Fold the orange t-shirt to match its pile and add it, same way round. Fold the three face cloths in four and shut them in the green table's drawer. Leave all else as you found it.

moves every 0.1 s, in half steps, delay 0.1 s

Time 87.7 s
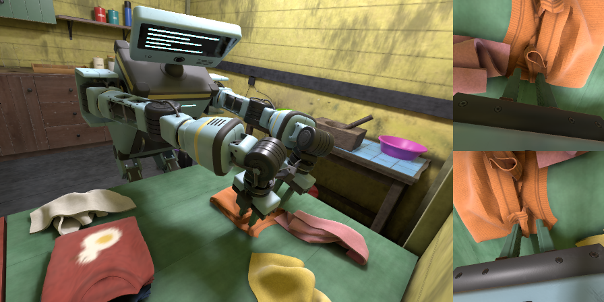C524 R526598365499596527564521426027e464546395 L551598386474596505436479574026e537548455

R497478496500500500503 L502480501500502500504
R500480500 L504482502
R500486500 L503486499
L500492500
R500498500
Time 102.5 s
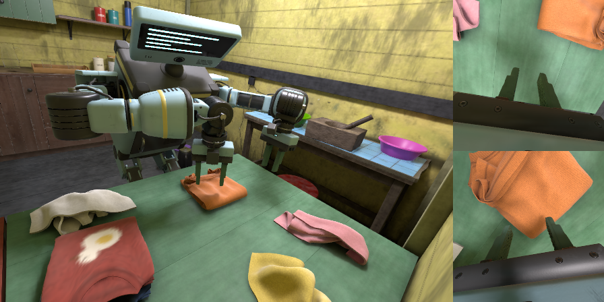C524 R499589388500600500600500504054e425538364 L547584411490599491435500576033e567547491

R499500488500524500497 L476502486501502498500
R500502491500524500500 L476504486501502498500
R501500489500524500497 L477504484502500496500
R501500489502524501500 L475504483
R500500491502526501500 L475504483501502498500
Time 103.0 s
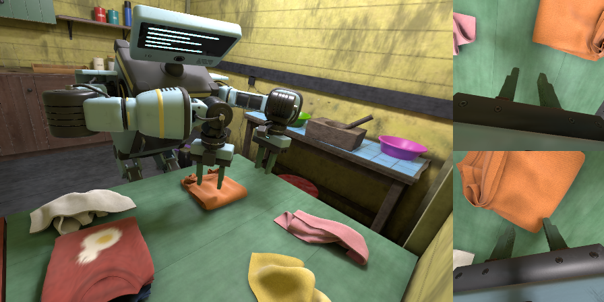C524 R499589385501600501598500478048e424537364 L540585407492599493435500576033e563546483

R500500491500526500500 L476506486501502498500
R500500491500524500495 L476506486501502498500
R500502491500524500500 L477506484504502497500
R500502491500526500497 L479506485
R501502489500524500500e500496500 L480508487501500498500
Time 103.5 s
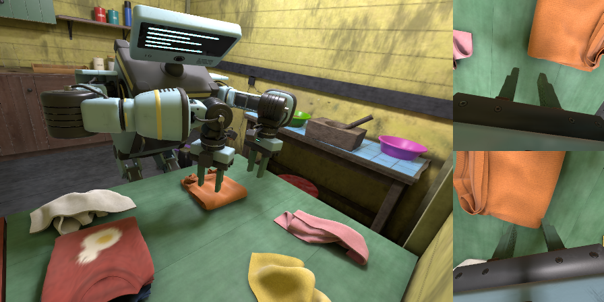C524 R499589382501600501590500457040e424538364 L534586403494600495437500577033e560546478

R502502492500524500500e500496500 L481508488501502498500
R502502492500526500500e500498500 L483508489501502498500
R502502492501524498495e500498500 L485508490502500496500
R502502492501524498500 L486512493
R502504492502526501497 L488514494501500498500
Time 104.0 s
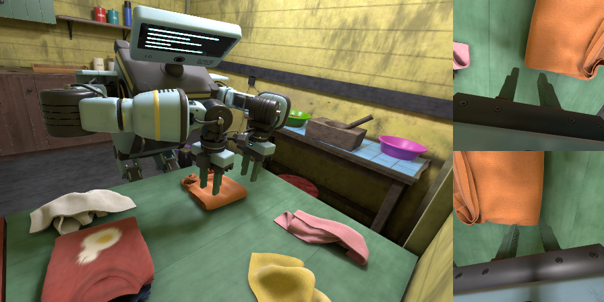C524 R500590380502600501578499437035e423537364 L529588400496600496437501578033e557547474

R504504493502526501500 L492520494501502498500
R505506494500524500500 L492522494504502497500
R505514496500516500500 L491524495
R504524497500508500500 L493522496501498498500
R504528497 L496518498
